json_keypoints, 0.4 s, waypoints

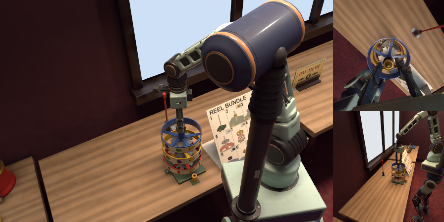R 325 275 274, 0 0 -100, 99 -13 0, 46. Base. Camera -551 375 1166, 73 -4 -68, -13 -99 -7
{"arm": {"points": [324.8, 275.5, 393.8, 292.6, 279.6, 273.7, 357.9, 270.9, 273.9]}, "base": [0.0, 0.0, 0.000]}

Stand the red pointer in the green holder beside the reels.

{"arm": {"points": [329.1, 276.9, 407.8, 296.8, 281.0, 287.7, 362.1, 272.4, 287.9]}, "base": [0.0, -0.1, 0.000]}
